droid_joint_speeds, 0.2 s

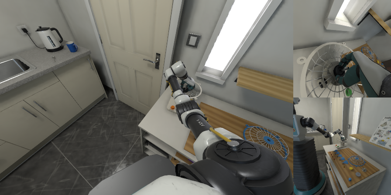R joints 43 27 51 -17 -100 95, 476 -581 140, 1 0 -100, -45 -89 0, 34, tips 17 22 124, 25 69 125, 6 72 125, -10 43 56, -22 42 51. Torso joints 385. Base. Head -26 47. Camera 74 -40 705, 60 -30 -75, -44 -90 1

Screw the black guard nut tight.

[0.36, -0.05, -0.60, -0.07, -0.03, 0.46, 0.81, 0.000, 0.000, 0.000, 0.000, 0.000, 0.000, 0.000, 0.000, 0.000, 0.000, 0.000, 0.000, 0.000, 0.000, 0.000, 0.000, 0.000, 0.000, 0.00, 0.00, 0.00]
